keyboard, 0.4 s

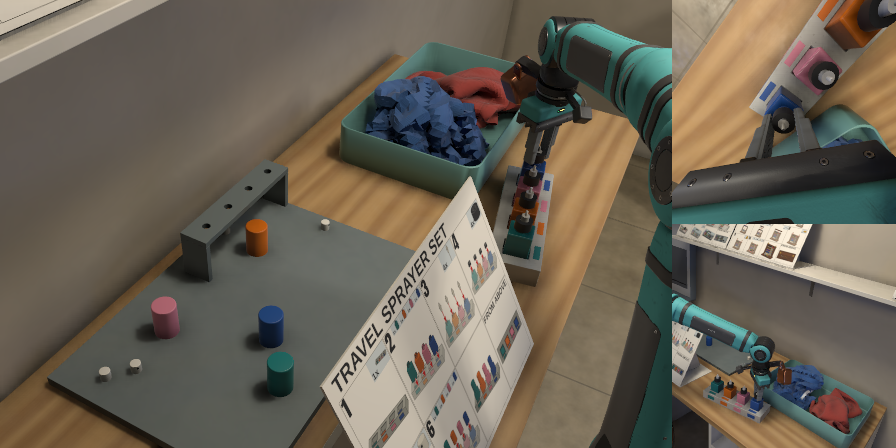R 415 719 1114, -1 100 0, -84 -1 -54, 28. Base. Camera 824, 3 63 78, 100 -5 0

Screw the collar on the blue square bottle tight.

> e47 x6
